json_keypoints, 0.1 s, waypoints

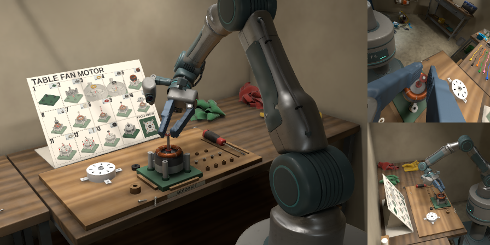R 482 70 154, -48 67 -57, 76 64 12, 16. Base. Camera -441 611 579, 78 -51 -35, -56 -83 -2
{"arm": {"points": [538.9, -10.5, 223.3, 468.2, 58.0, 152.3, 495.5, 81.1, 156.5]}, "base": [0.0, 0.0, 0.000]}

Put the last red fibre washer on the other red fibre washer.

{"arm": {"points": [539.2, -10.0, 209.2, 469.3, 59.0, 138.3, 495.2, 80.9, 142.3]}, "base": [-0.1, -0.1, 0.000]}
